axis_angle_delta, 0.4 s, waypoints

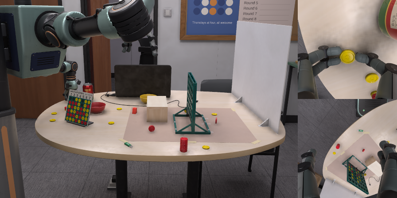R 305 -365 431, 0 0 -100, 0 100 0, 126, tips 0 -75 146, 12 74 147, -12 74 147. L 543 493 0, 0 0 -100, 21 -98 0, 25, tips 0 23 129, 12 -19 130, -12 -20 131. Base. Camera -487 -1158 570, 70 66 -28, 69 -73 0

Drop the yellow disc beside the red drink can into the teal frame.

right position: 0.0 0.0 0.0
left position: -1.2 0.3 2.3; rotation: -0.15 -0.69 -0.71 2.2; gripper: 0.9; thumb: 0.0 -0.4 -0.1; index: 0.0 0.4 -0.1; middle: 0.0 0.4 -0.1
base: 0.0 0.0 0.0
